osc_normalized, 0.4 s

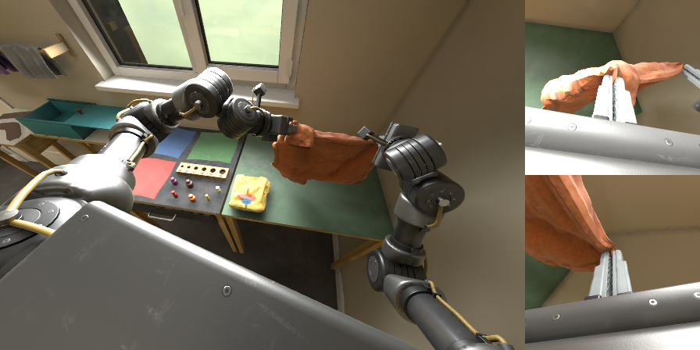R 626 -157 427, 87 1 -50, 50 -1 87, 3. L 569 110 437, 72 -49 -50, -31 -86 40, 3. Base. Head 22 53. Camera 119 28 787, 56 23 -80, 37 -93 0

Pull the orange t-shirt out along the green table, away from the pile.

[-0.322, -0.101, -0.178, 0.035, -0.016, -0.086, 0.90, -0.143, -0.075, -0.166, 0.056, 0.045, -0.103, 0.97, 0.000, 0.000, 0.000, 0.000, 0.000]
